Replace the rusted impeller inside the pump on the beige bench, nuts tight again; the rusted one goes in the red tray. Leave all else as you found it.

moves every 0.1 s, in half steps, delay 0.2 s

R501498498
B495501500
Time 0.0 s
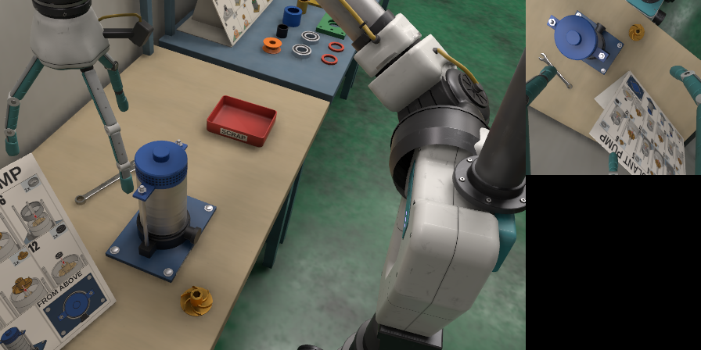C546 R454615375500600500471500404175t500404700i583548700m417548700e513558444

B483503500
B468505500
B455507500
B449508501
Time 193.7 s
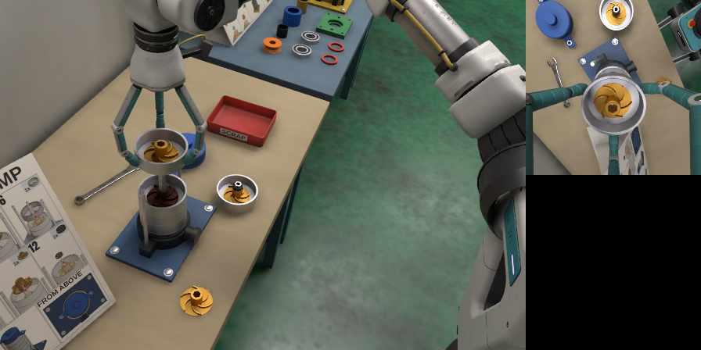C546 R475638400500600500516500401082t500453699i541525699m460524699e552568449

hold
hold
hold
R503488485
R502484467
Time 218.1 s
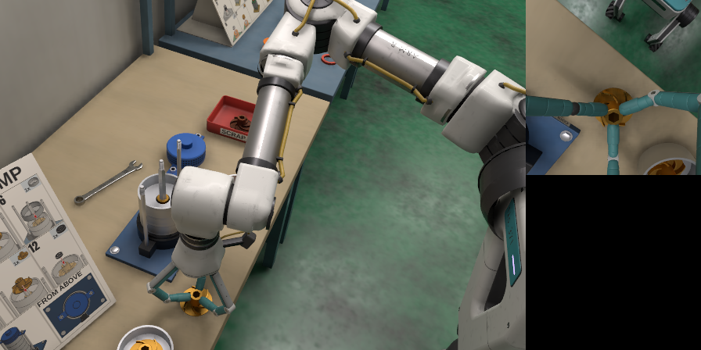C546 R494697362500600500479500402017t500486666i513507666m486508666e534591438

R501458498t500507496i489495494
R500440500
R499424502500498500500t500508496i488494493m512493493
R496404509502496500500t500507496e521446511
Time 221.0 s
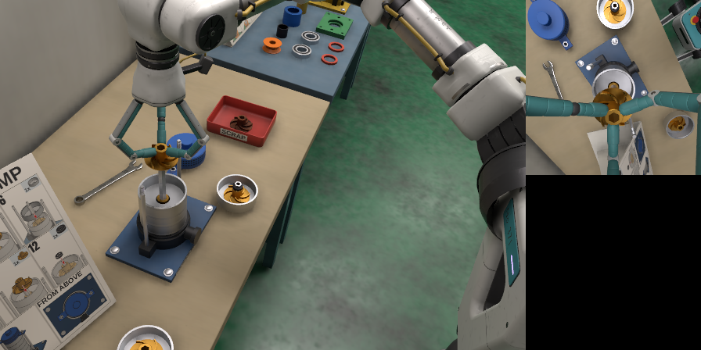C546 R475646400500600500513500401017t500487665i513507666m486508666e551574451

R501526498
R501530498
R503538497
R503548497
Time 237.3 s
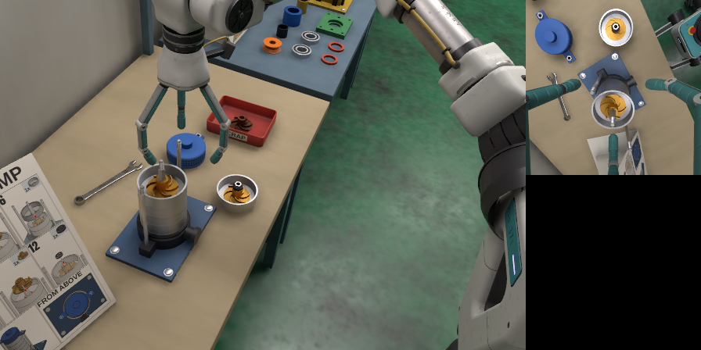C546 R485642408500600500516500401106t500440700i551529700m449530699e562573459

R583550554
R556590536
R539622524
R529638518e528564522
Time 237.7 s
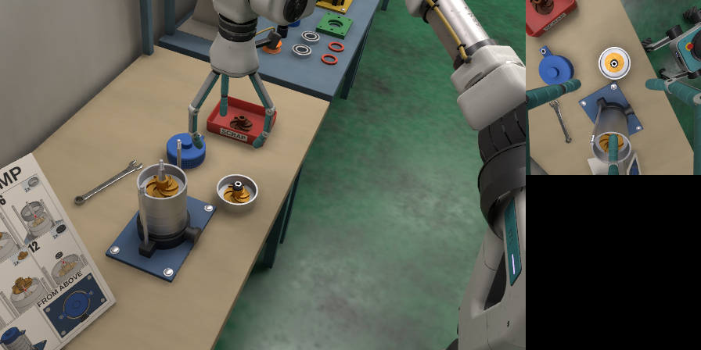C546 R503645421499600500516500401106t500440700i551529700m449530699e581577470

R524634513e523556517
R520610508e515544511
R515582505
R511548502
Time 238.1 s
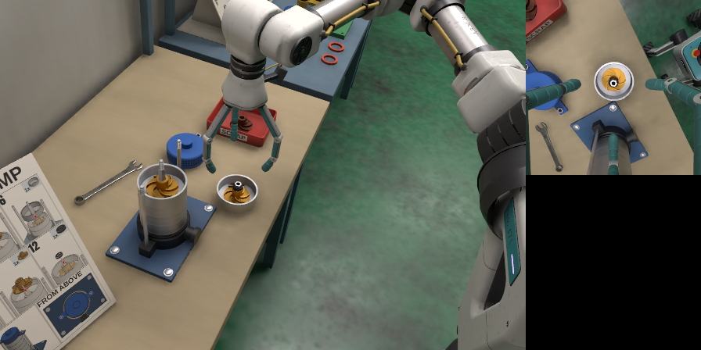C546 R508666425500600500516500401106t500440700i551529700m449530699e586587473

hold
hold
hold
hold
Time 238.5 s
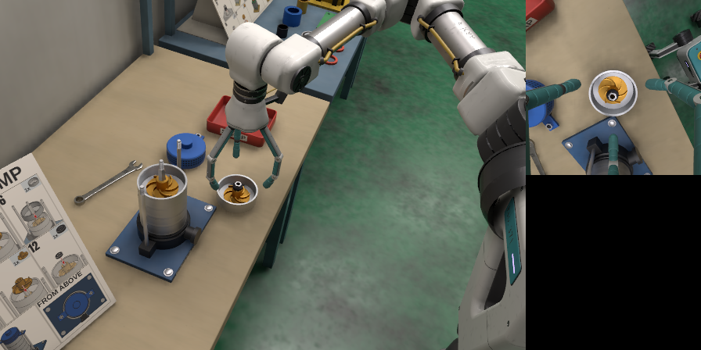C546 R510677426500600500516500401106t500440700i551529700m449530699e587591474

R501520498
R501540496
R501554496
R501554496
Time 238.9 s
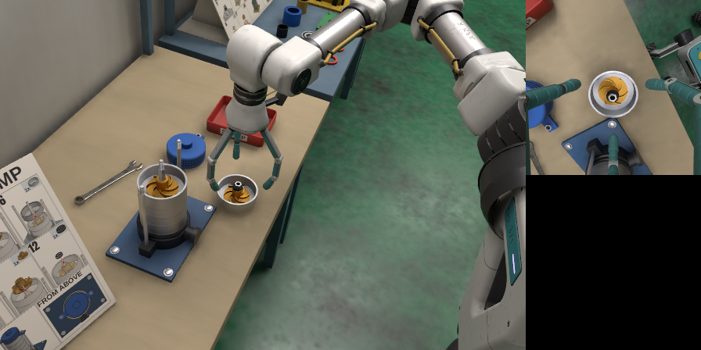C546 R510678426500600500516500401106t500440700i551529700m449530699e587592474

R501550496
R501542496
R501528496
R501514498
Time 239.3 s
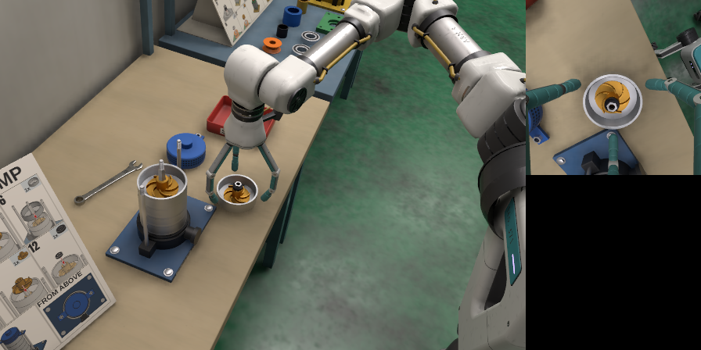C546 R510687426500600500516500401106t500440700i551529700m449530699e586595474

hold
Rt500502500i498499500m502499500
Rt500508500i493496500m507496500
R501498498t500511500i490494500m510494500
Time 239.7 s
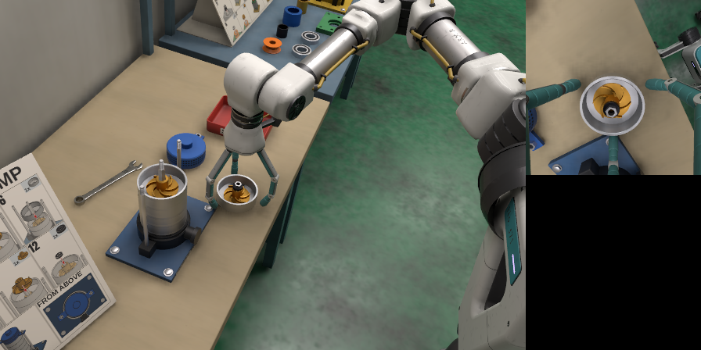C546 R510690426500600500516500401106t500441700i551529700m449530699e585597474

Rt500511500i490494500m511494500
Rt500502500i497498500m503498500
Rt500509499i490494499m511494499
Rt500517497i479488496m521488496
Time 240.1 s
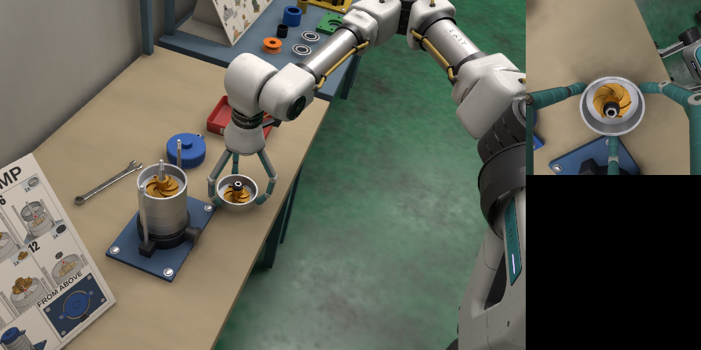C546 R510690426500600500516500401084t500451700i541523700m458524699e585597475

Rt500522496i473485494m527484495
Ri474485495
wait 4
R500494498
hold
hold
hold
R501474498
R501454496e506482501
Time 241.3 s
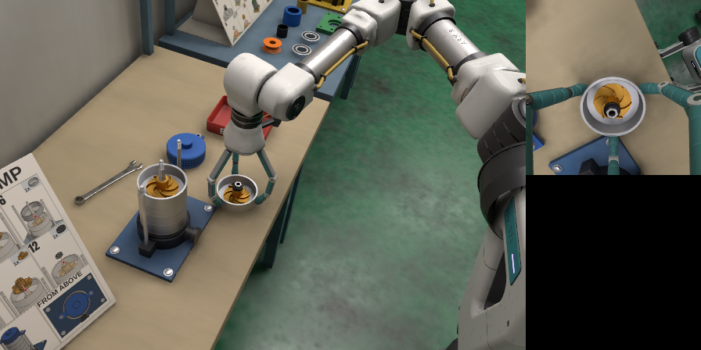C546 R510690426500600500516500401082t500453699i541523699m458524699e585597474

R501436496e506472499
R501424494
R494404493
R489386490
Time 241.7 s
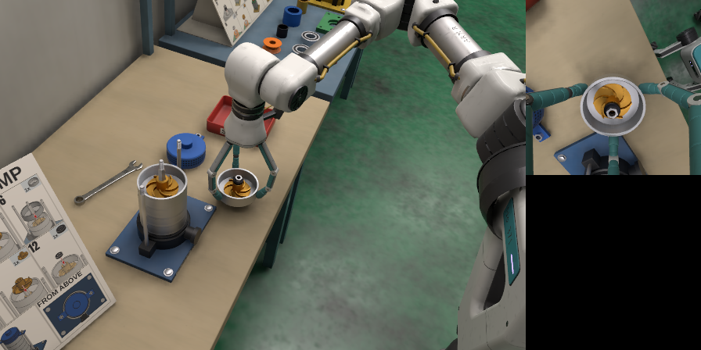C546 R510684426500600500516500401082t500453699i541523699m458524699e586595474

R487370487e496452493
R486362485t500518498i474486495e493444487
R486358485e488442484
R484360485e486444483
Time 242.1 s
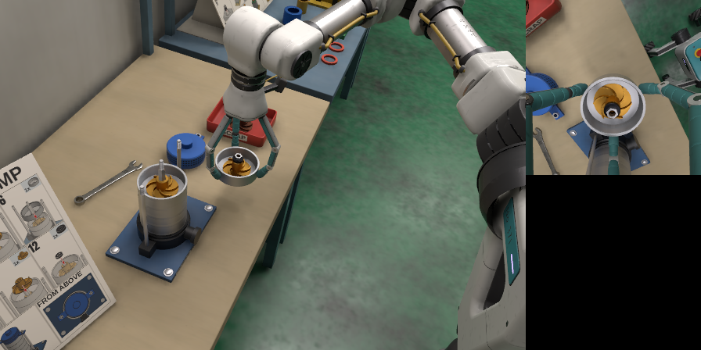C546 R508666425500600500515500401082t500453699i541523699m458524699e586588474

R476370479e479448480
R466386471e465448473
R444420456
R422452440
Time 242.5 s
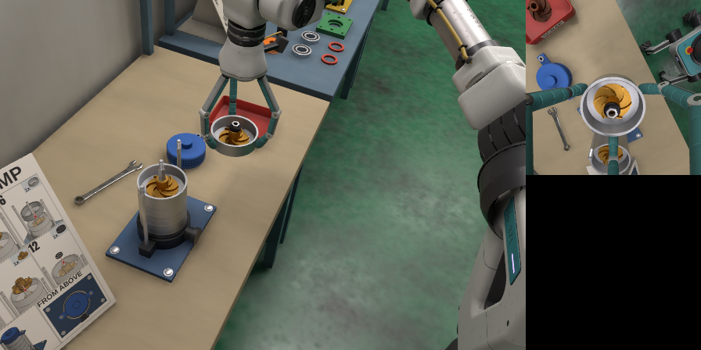C546 R505644422500600500516500401082t500453699i540524699m458524699e583579471

R402478427
R394490418e394480435
R397492420e399484431
R406496426e408492433
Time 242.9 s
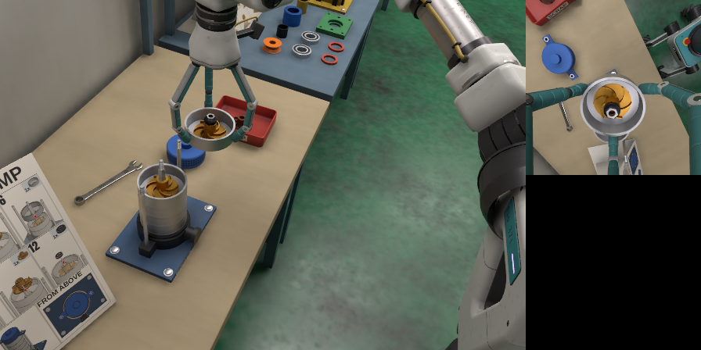C546 R489636411501600500516500401082t500453699i540524699m458524699e566571460

R429500443e432498448
R451506460
R475504479m527485495
hold
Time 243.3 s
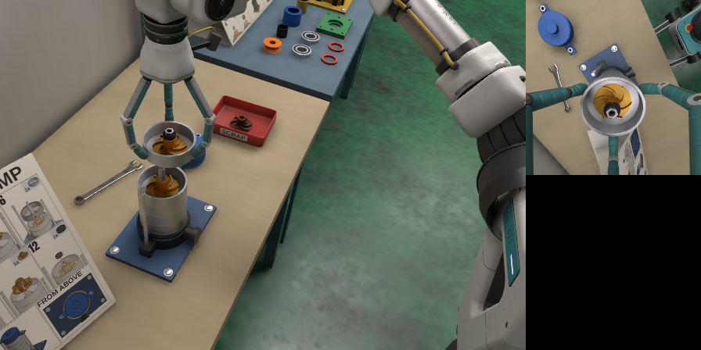C546 R477637402501600500516500401082t500453699i540524699m458524699e555569452

hold
hold
hold
hold
hold
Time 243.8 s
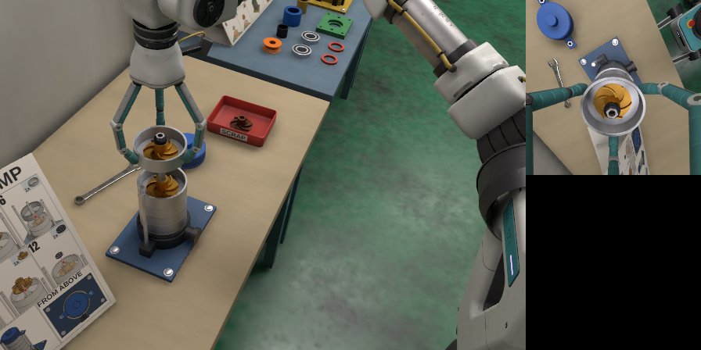C546 R474638400500600500516500401082t500453699i540524699m458524699e552570450

R503496495
hold
hold
R501496498
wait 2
R503504497
R503512495
R503520495
R501522496
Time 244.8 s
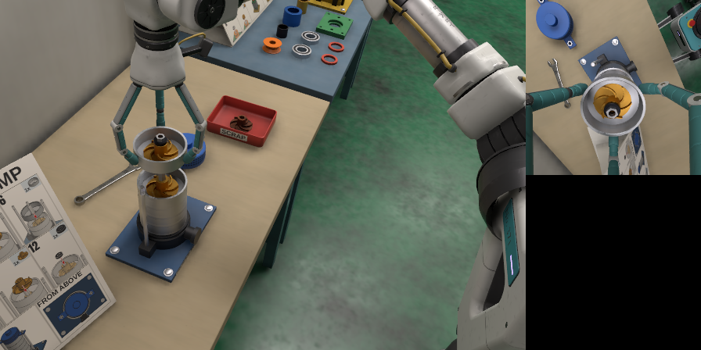C546 R475638400500600500516500401082t500453699i540524699m458524699e552570450

R501524498
R501524498
R501526498
R501528498
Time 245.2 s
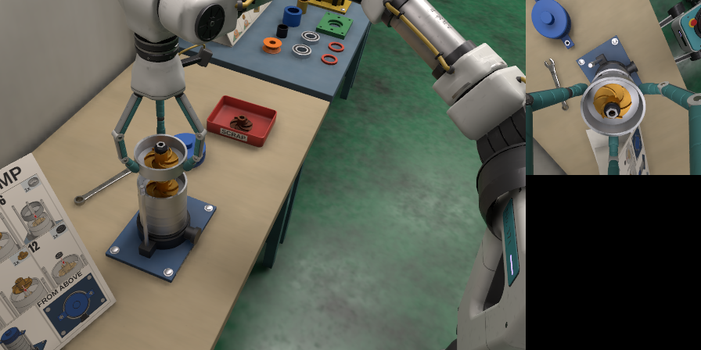C546 R475643400500600500516500401082t500453699i540524699m458524699e551572450

R503534497e497516505
R503538497e497516505
R501538498e497516505
R501532498
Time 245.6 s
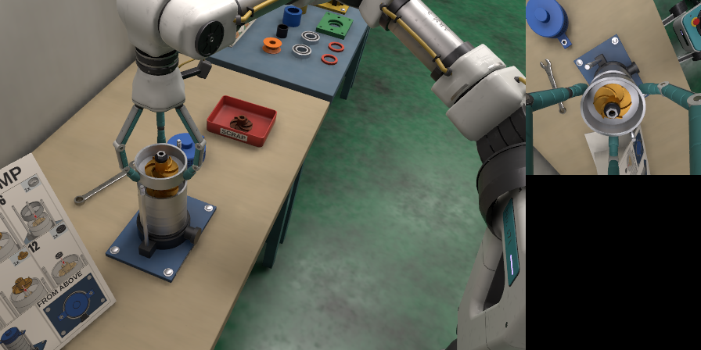C546 R475649400500600500516500401082t500453699i540524699m458524699e551574451

R501518498
Rm527486495
hold
hold
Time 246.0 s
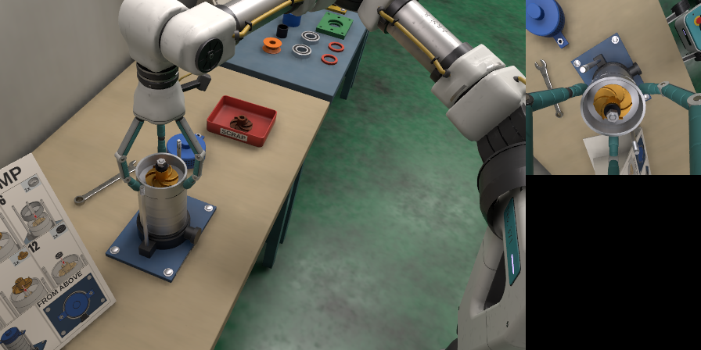C546 R475654400500600500516500401082t500453699i540524699m458525699e551577452

R501498498
hold
R501500498t500509499i487493498m514493498
Rt500501500i500500501m500500501
Rt500499500i501500500m499500500
Rt500498500i501501500m499501500
Rt500498500i501501500m499501500
Rt500497500i502501500m498501500
Rt500492500i507504500m493504500
Rm494503500
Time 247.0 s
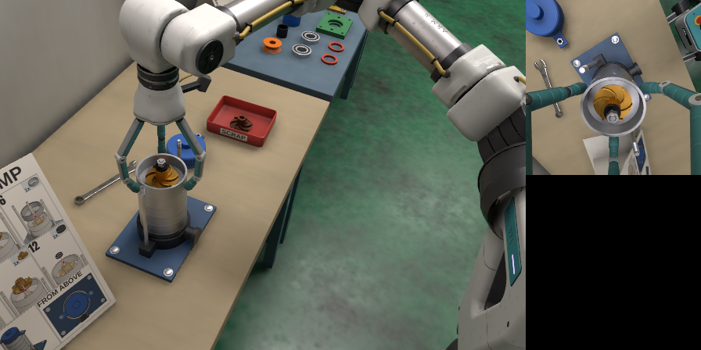C546 R475654400500600500516500401088t500450699i543525700m456526699e551577452

hold
Rt500499501m499500500
hold
hold
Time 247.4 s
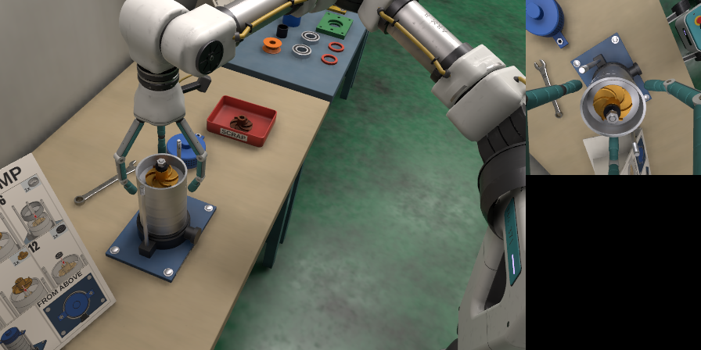C546 R475654400500600500516500401102t500442700i550529700m450529699e551577452

hold
R501472498t500498500i502501500m498501500
R501450498
R501434496
R501436496500498500500t500502500i497498500m503498500
R501454498500490500500t500508500i492495500m508495500
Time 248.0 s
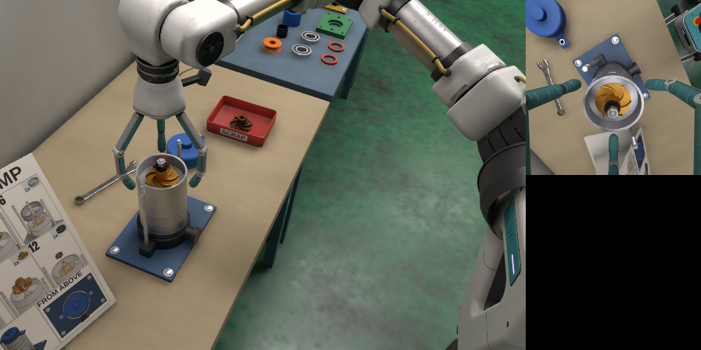C546 R475650400500600500516500401106t500441700i551530700m449530699e551576451

R501472498500480500500t500511500i490494500m510494500e501492498
R501484498500466500500t500511500i490494500m510494500e502496500
R501488498500456500500t500512494i490494491m510494492
R501488498500444500500t500512484i490494482m510494483
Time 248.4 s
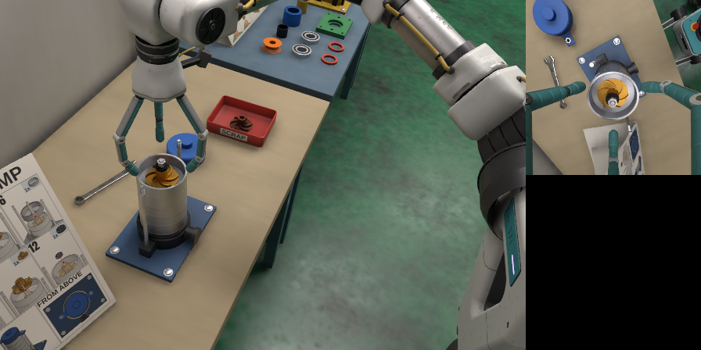C546 R475643400500600500522500403087t500450700i543525700m457525699e551573451

R501490498500436500500t500512475i490494473m510494474
R501494498502430500500t500512475i490495477m509494476
R501496498502428500500t500511484i491495486m509495485e496510501
R501496498500428500500t500510493i491495495m509495494
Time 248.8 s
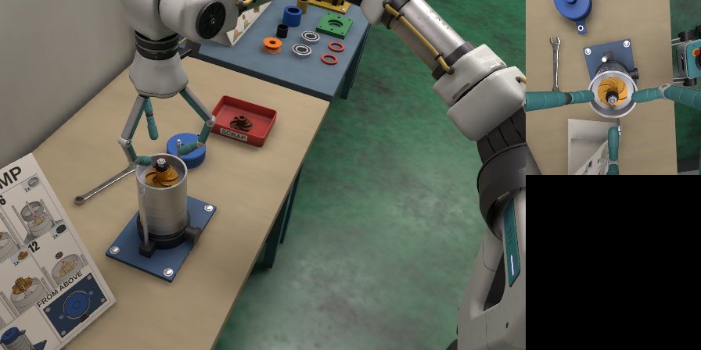C546 R475642400500600500552500415053t500466679i528516676m472516677e551573451

R501498498500426500500t500507498i495497499m506497499
R501500498500426500500t500505500i496497500m505497500
R500498498500426502500t500503499i497498499m502499499e499514504
R501498498500426500500t500501500i499499500m501499500
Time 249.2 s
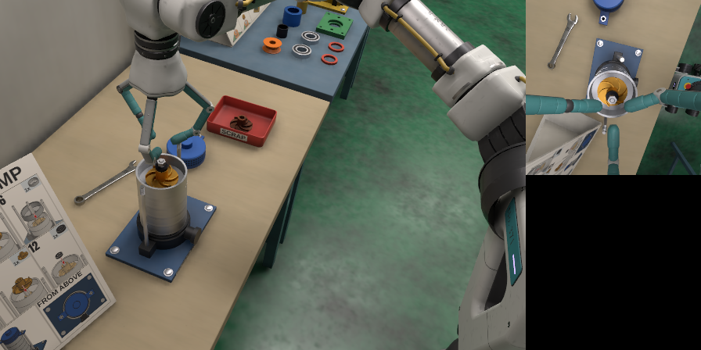C546 R475641400500600500582500443030t500479667i518511668m482511667e551575451

R501496498500426500500
R501498498500426500500
R501498498500426500500e501512506
R502500500500430500500
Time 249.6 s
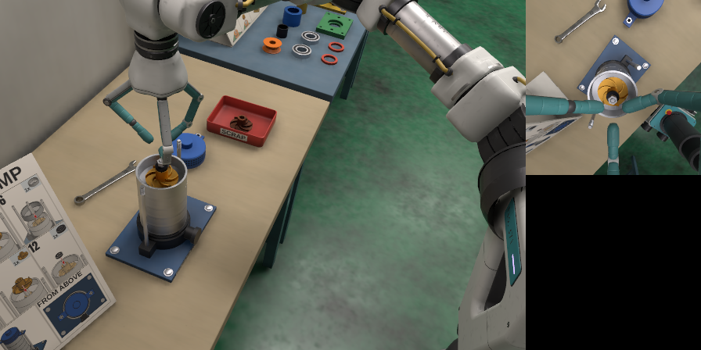C546 R474641400500600500599500488026t500480667i517509667m483509667e550578451

R502500500500434500500
R501502498500444500500
R501504498500452500500
R501504498500464502500
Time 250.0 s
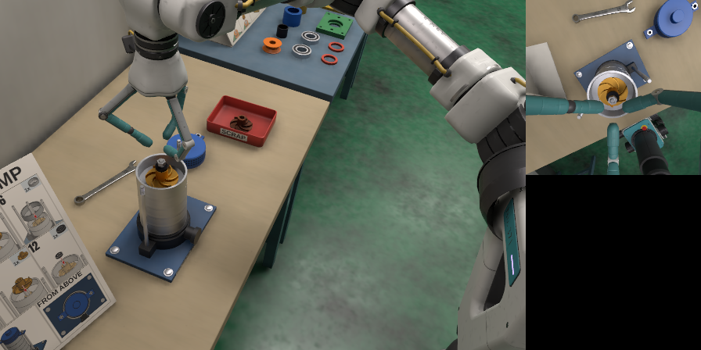C546 R475642400500600500598500522026t500480667i517509667m483509667e550579452

R501504498500472502500
R501514498e500504502
R501526496500492500500e501510504
R501536496
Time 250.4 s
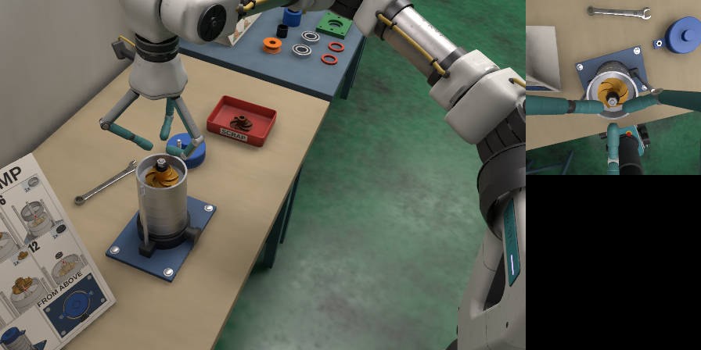C546 R475643400500600500591500542026t500480667i517509667m483509667e550581452

R501540498
R501538498
R501532498
R503522497
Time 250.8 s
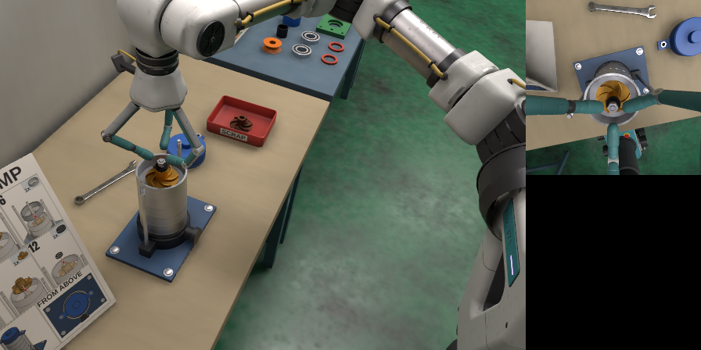C546 R475649400500600500590500543026t500480667i517509667m483509667e550583453

hold
hold
hold
hold
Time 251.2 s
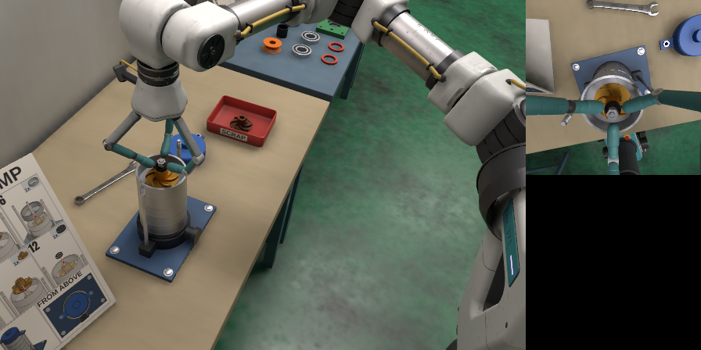C546 R475653400500600500590500543026t500480667i517509667m483509667e550585453

Rt500505500i496498500m504498500
hold
Rt500505500i496498500m504498500
Rt500505500i496498500m504498500
Rt500505500i496498500m504498500
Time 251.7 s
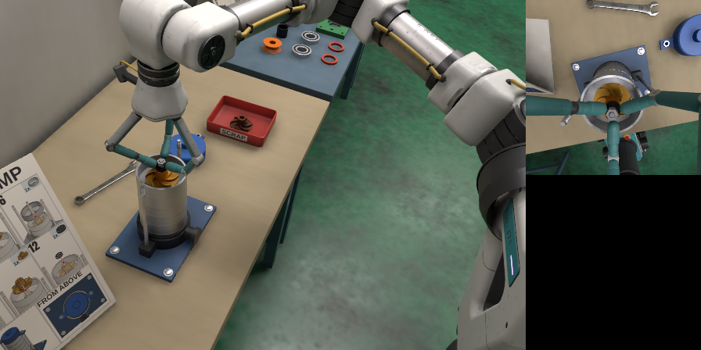C546 R475653400500600500590500543018t500485667i514508667m486508667e550585453

Rt500499500i496498500m504498500
Rt500501499i499499499m501499499
R501498498t500504498i497498498m503498498
Rt500507496i495497496m505497496
Rt500507496i494497496m506497496
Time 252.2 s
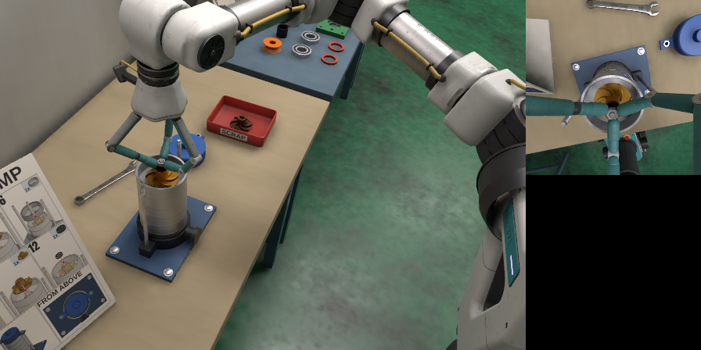C546 R475653400500600500590500543011t500487668i510505667m490506667e550585453

R501496498500526500500t500507496i494496496m507496496
R501496498500574500500t500506497i494496497m506496497e502492500
R501496498500618500500
R501496498500644500500e503480497
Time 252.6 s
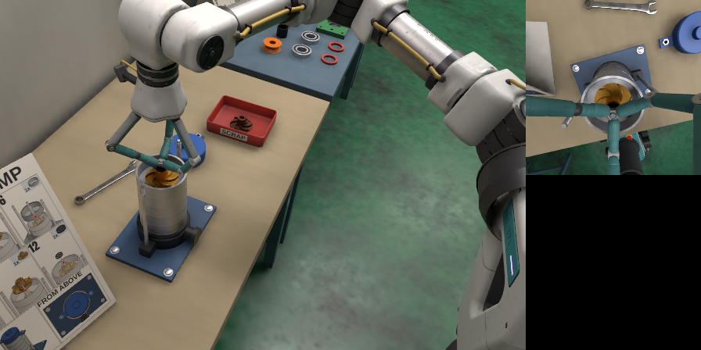C546 R475653400500600500595500530009t500489666i509505666m491506666e550585453

R501496498500652500500
R501496498500656500500
R501498498500658500500e504486499
R501498498500658500500
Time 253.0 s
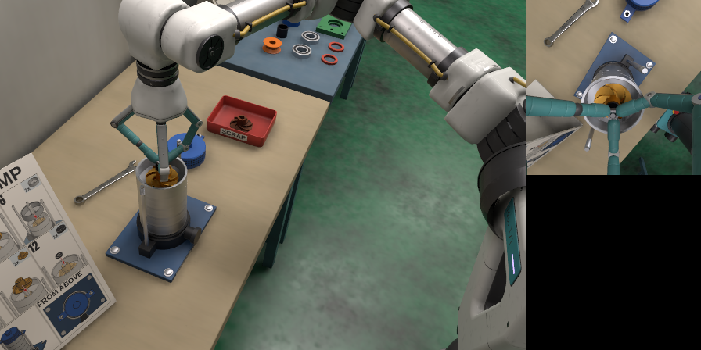C546 R475653400500600500591500460009t500489666i509505667m491506667e550582453

R501498498500658500500e503480497
R501498498500658500500
R502496500500658500500e503476497
R502496500500658500500
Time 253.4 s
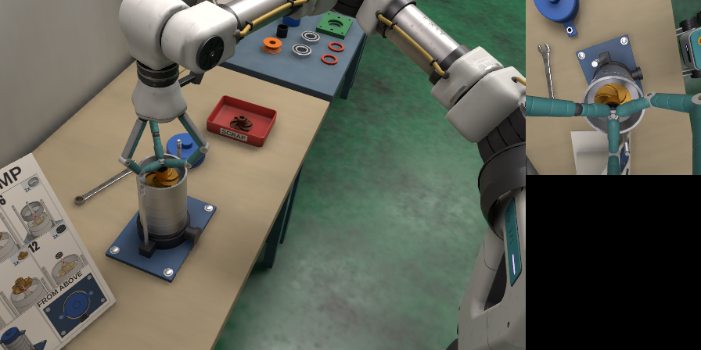C546 R474653400500600500514500401009t500489666i509505667m491506667e551579452

R502496500500656500500e503476493
R501498498500656500500t500505498m507495495
R501498498500658500500e503478493
R501498498500658500500
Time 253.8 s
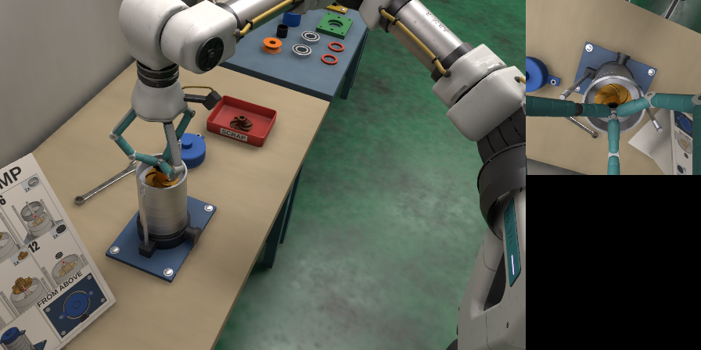C546 R474653400500600500440500420009t500490666i509506667m491506667e551576451

R503496497500658500500e504476493
R504498499500658500500
R503496497500658500500e504472489
R503496497500658500500
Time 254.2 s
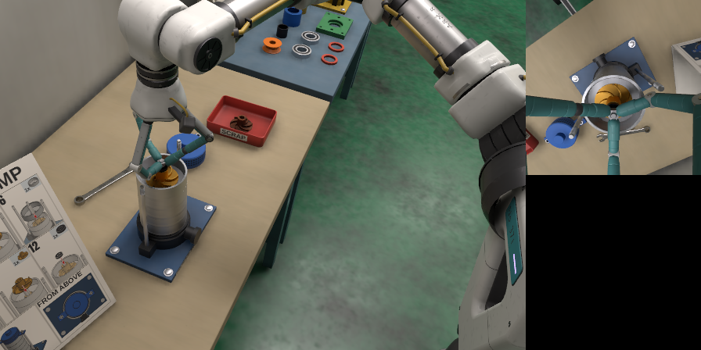C546 R474653400500600500400500508009t500490667i509506667m491506666e551571450

R503496497500656500500e503470487
R501496498500656502500i493496496
R501496498500630502500t500502499i496498498m503497498
R501498498500584502500t500501500i499500500m500500501
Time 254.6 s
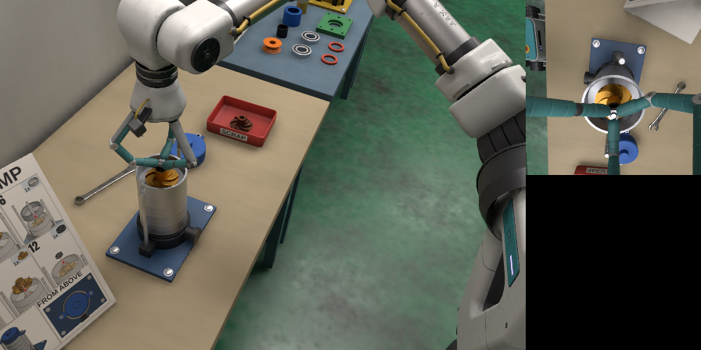C546 R474653400501600500443500583009t500489667i510505667m491506666e552566447

Rt500499500i501501500m499501500e499494496
R501498498500514500500t500498500i502501500m498501500
Rt500498499m498501499
Rt500497500i502501500m497501500
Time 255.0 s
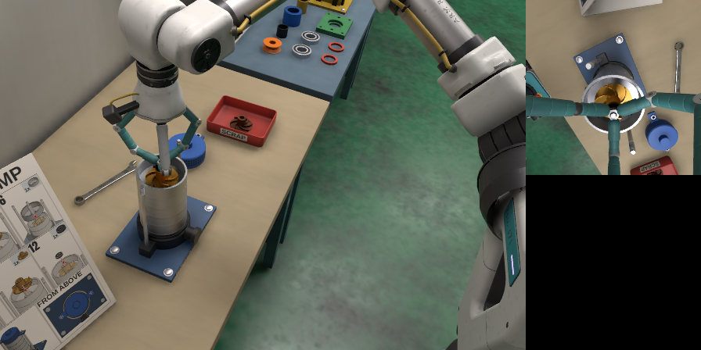C546 R474653400500600500476500597011t500488668i511506668m490507667e552564447

Rt500494500i505503500m495503500
Rm495502501
hold
hold
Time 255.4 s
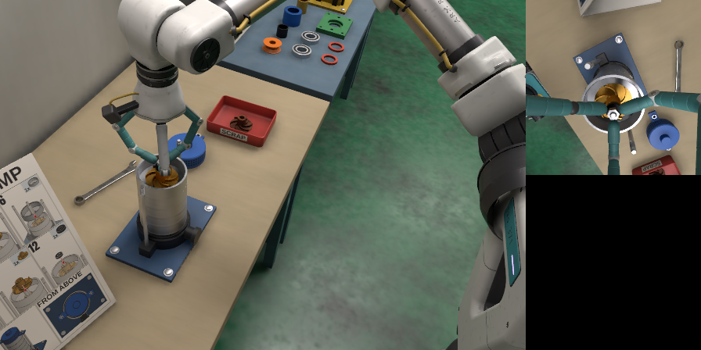C546 R474653400500600500477500597021t500483667i514508667m486509667e552563446

R501496498500474500500
R501496498500430500500e498518509
R501498498500390500500
R502498500500366500500e497528513
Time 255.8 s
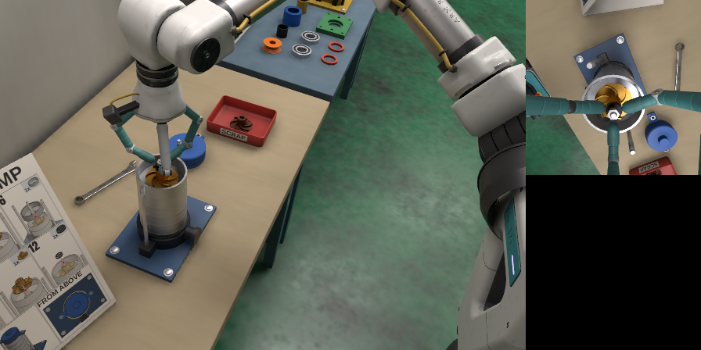C546 R474653400500600500464500593025t500481667i516510667m484509667e552564447

R503498497500358500500
R501498498500354500500
R501498498500354500500e494530510
R501498498500354500500
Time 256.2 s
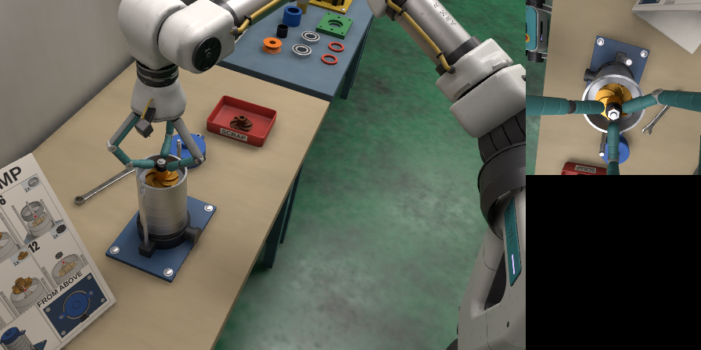C546 R475653400500600500414500550025t500481667i516510667m484509667e552568449

R501498498500352500500e496528509
R501498498500352500500
R501496498500352500500e498526509
R501498498500354500500
